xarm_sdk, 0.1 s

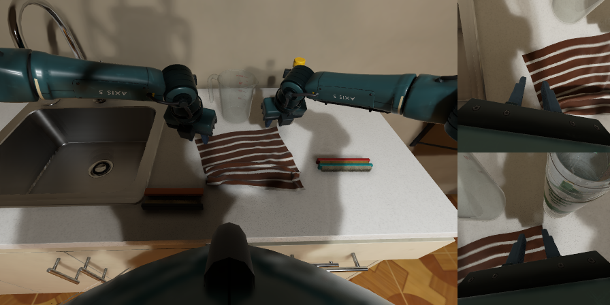R 637 -143 957, 42 6 -90, 14 -99 0, 33. L 536 84 989, 32 -5 -95, -26 -97 -4, 32. Base. Head 0 48. Camera 108 0 1403, 67 0 -74, 0 -100 0
right.set_servo_cartesian([637.4, -142.5, 956.5, 180.0, -25.3, 7.8])
right.set_gripper_position(253)
left.set_servo_cartesian([535.7, 84.2, 988.5, -177.5, -18.8, -15.6])
left.set_gripper_position(245)
base.move(0.0, 0.0, 0.0)
head.move(0.1, 48.0)

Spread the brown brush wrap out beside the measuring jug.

right.set_servo_cartesian([638.6, -140.6, 955.5, 180.0, -25.3, 7.8])
left.set_servo_cartesian([557.8, 80.6, 983.4, -178.3, -20.3, -7.4])
base.move(0.2, 0.2, 0.0)
head.move(0.1, 47.9)
